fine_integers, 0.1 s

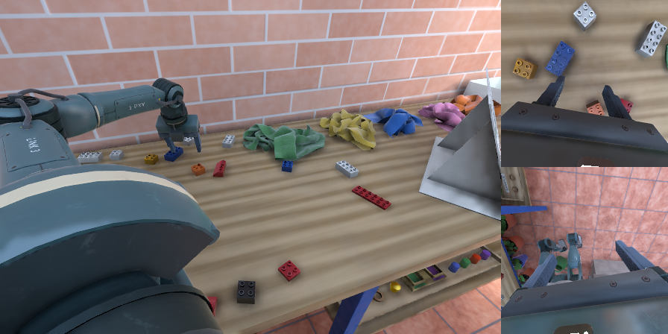R 330 -301 278, 0 0 -100, 0 -100 0, 110. L 314 736 57, 20 27 -94, 82 -58 1, 71. Base. Head 54 34. Camera 81 71 446, 49 67 -57, 81 -59 0
32980,-30127,27766,-31408,16,8,11000,31362,73579,5670,-26250,-13630,-4614,7120,0,0,0,9400,6012

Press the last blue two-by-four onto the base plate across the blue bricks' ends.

32983,-30119,27781,-31410,21,4,11000,31363,73565,5651,-26251,-13619,-4594,7120,-8,9,1,9393,6012
